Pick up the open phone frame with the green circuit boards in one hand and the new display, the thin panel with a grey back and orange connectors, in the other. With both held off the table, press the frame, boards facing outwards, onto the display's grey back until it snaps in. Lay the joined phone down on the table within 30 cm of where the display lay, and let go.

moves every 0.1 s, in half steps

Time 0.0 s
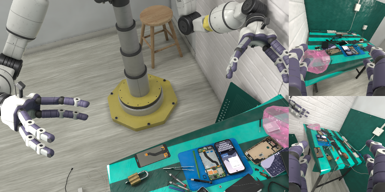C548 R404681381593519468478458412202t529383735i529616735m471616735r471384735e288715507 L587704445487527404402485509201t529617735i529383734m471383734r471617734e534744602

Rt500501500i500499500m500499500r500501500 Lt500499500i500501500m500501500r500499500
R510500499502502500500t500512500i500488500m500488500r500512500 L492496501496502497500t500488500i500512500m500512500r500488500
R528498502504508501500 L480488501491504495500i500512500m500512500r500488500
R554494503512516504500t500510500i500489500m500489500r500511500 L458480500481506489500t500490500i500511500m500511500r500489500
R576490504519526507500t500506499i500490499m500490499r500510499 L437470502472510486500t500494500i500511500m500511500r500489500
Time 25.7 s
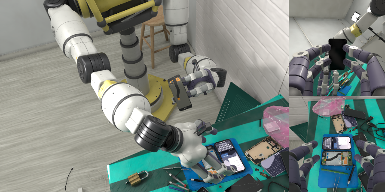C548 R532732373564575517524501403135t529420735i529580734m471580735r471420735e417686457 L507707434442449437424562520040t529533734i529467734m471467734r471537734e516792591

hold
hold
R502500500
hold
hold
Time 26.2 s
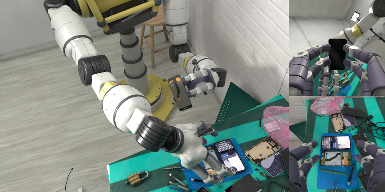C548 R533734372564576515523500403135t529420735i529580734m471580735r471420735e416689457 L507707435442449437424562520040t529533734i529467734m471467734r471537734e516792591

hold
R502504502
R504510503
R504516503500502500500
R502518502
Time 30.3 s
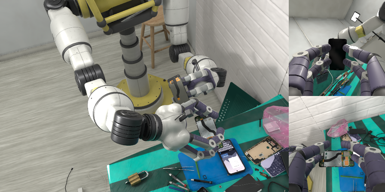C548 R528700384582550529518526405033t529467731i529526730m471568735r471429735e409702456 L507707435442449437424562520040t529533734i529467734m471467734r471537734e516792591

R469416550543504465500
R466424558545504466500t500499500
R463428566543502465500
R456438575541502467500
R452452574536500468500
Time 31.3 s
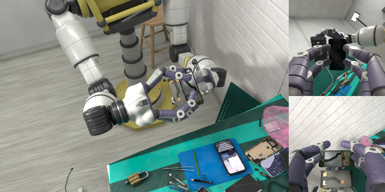C548 R511680411594499533527559424034t529466731i529526730m471568735r471429735e409748477 L507707435442449437424562520040t529533734i529467734m471467734r471537734e516792591

R500506502
hold
hold
hold
hold
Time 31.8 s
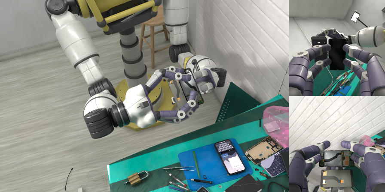C548 R511681411594499535529559425034t529466731i529526730m471568735r471429735e409748477 L507707435442449437424562520040t529533734i529467734m471467734r471537734e516792591

R494508503
R487516508
R474528513
R464538515
R457546517
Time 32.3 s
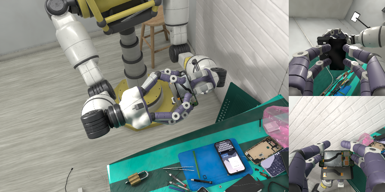C548 R506685413594499534528559425034t529466731i529526730m471568735r471429735e407753479 L507707435442449437424562520040t529533734i529467734m471467734r471537734e516792591

R457548519
R469544522502498500500
R483540524
R497528520
R504516515
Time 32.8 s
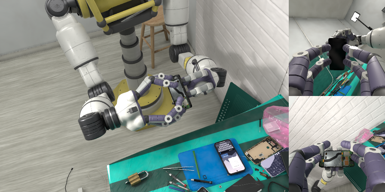C548 R500696419594499534528560425034t529466731i529526730m471568735r471429735e403763486 L507707435442449437424562520040t529533734i529467734m471467734r471537734e516792591

R505508509
R503504504
R504502503
R505504505
R507506507
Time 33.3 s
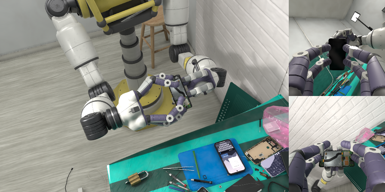C548 R501698420594499535529560425034t529466731i529526730m471568735r471429735e403763487 L507707435442449437424562520040t529533734i529467734m471467734r471537734e516792591

R511508511
R512510514
R514510516e514508518
R516512518
R519514521
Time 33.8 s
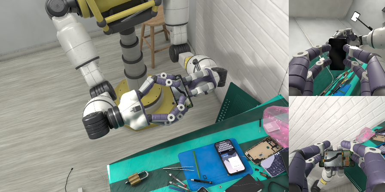C548 R502699422594499535529560425034t529466731i529526730m471569735r471429734e404764489 L508708436442449436424562520040t529533734i529468733m471467734r471537734e516792592

R521516521r500524498 Li500504499
R523518521
R521516521
hold
hold
hold
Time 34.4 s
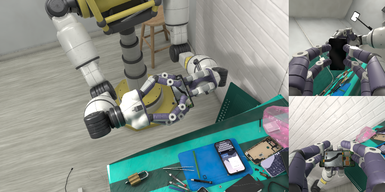C548 R503700423594499535529560425034t529466731i529526730m471570734r471431734e405765490 L509709436442449436424562520040t529534734i529468733m471468733r471538734e516793593

R515510512 Lt500498500i500503500m500503500r500493499
R509506509 Lt500502500i500498501m500498501r500498500
R504502503 Lt500507501i500492502m500492502r500502501
R500498500 L483488490t500508501i500490502m500491502r500504501
R499496496 Lt500509501i500489501m500489501r500505501
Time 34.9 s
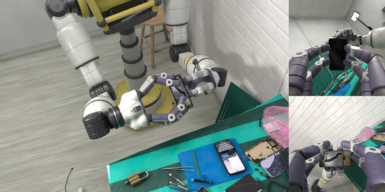C548 R502699422593500536529560425034t529466731i529526730m471570735r471430734e404764489 L508708435442449436424562520048t529538734i529464734m471464734r471537734e516792592

R497494494 Lt500506501i500491501m500491501r500506501
R495492491 Li500495500m500495500r500505501
R493492491 Lt500499500i500500501
R493494493 Li500502500m500501500r500500501
R491494491 Lm500503500r500499500
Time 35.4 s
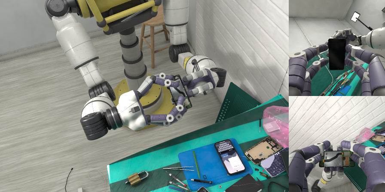C548 R501697420594499535529560425034t529466731i529526730m471569735r471430735e403763487 L506707435442449437424562520060t529542735i529457735m471456735r471544735e515792591

R484490482 L503504504r500498500
R475488473500502502500 L511510511
R461490457498514512500 L519518521
R451496443495528524500 L526524530
R447504441494540533500e445500475 L530526534
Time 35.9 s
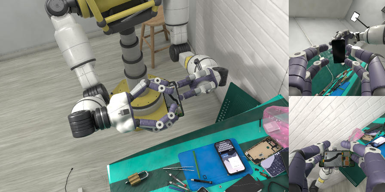C548 R492696409597510523513561422034t529466731i529526730m471569735r471430735e397761482 L511711439442449436424562520059t529542735i529457735m471458735r471542735e516794595

R451514443493546541500e444502479 L530526534
R458522450492548543500e450502481 L527524528
R464526455490548545500 L521520523
R469532460490548545500 L514512514
R473534462492550545500 L509506509
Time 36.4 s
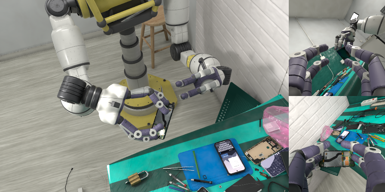C548 R482704395586547481457549424034t529466731i529526730m471569735r471429735e384760476 L516716445442449437424562520059t529542735i529457735m471458735r471542735e518796600

R474538464492550545500
R478544467492550545500
R482550469492548545500
R484558470492548545500
R486564472492544543500
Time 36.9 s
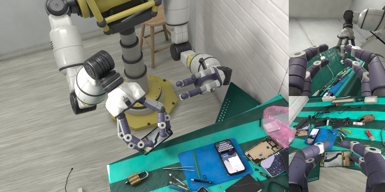C548 R475718385546571447415519452035t529466731i529526730m471569735r471429735e381755471 L517716446442448437424562520059t529542735i529457735m471458735r471542735e518796601

R487574474493540539500
R491582479494532529500
R496580487497520520500
R497564496e488520513
R498542498
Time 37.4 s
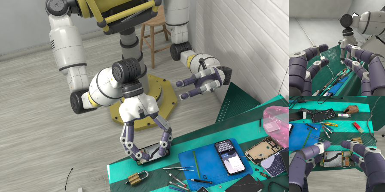C548 R471736380519575437404499470035t529466731i529526730m471568735r471429735e383756472 L517716446442449437424562520059t529542735i529457735m471458735r471542735e518796601

R498522500
R502514500
R502508500
R500504502500500500500
hold
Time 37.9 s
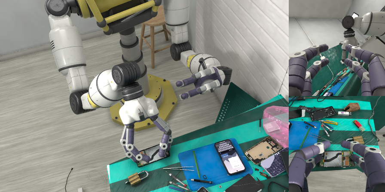C548 R471739381520575437405500470035t529466731i529526730m471568735r471429735e381758473 L517716446442449437424562520059t529542735i529457735m471458735r471542735e518796601

hold
hold
hold
R500502500t500496501i500505502m500478498r500521499
Rt500480504i500524505m500491500r500509500
Rt500461504i500546505m500506500r500495500
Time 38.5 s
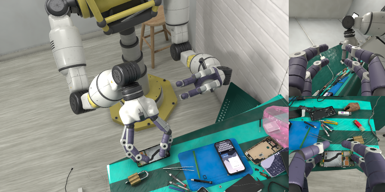C548 R471739381520575437405500470047t529460733i529532732m471568735r471429735e381758474 L517716446442449437424562520059t529542735i529457735m471458735r471542735e518796601

Rt500460502i500548503m500512500r500491500
R500500500m500514500r500489500
R500498500m500510499r500490499
R500494500m500503499r500497499
R500490500
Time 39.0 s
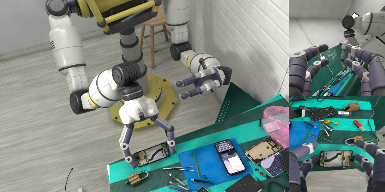C548 R471738381520575437405500470134t529420735i529580735m471581734r471418734e381758473 L517716446442449437424562520059t529542735i529457735m471458735r471542735e518796601

R500476500m500499500r500502500
R500458500
R500428500
R500406500e529440463
R500402498e527436463
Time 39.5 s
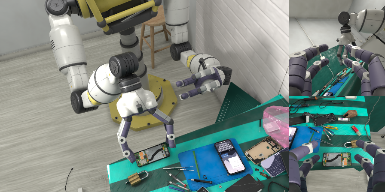C548 R471727381520575437405500469135t529420735i529580735m471581734r471420734e385750469 L517716446442449437424562520059t529542735i529457735m471458735r471542735e518796601

R500418498e524442469
R502446500
R502466500
R500486500
hold
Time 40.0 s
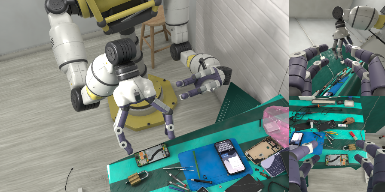C548 R471711381520576438405500470135t529420735i529580735m471581734r471420734e390741464 L517716446442449437424562520059t529542735i529457735m471458735r471542735e518796601

R500500500
hold
hold
hold
hold
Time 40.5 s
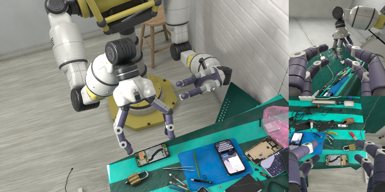C548 R471711381520575437405500470135t529420735i529580735m471581734r471420734e390741464 L517716446442449437424562520059t529542735i529457735m471458735r471542735e518796601

hold
hold
hold
hold
hold
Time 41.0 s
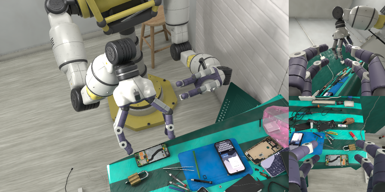C548 R471711381520575437405500470135t529420735i529580735m471581734r471420734e390741464 L517716446442449437424562520059t529542735i529457735m471458735r471542735e518796601

done
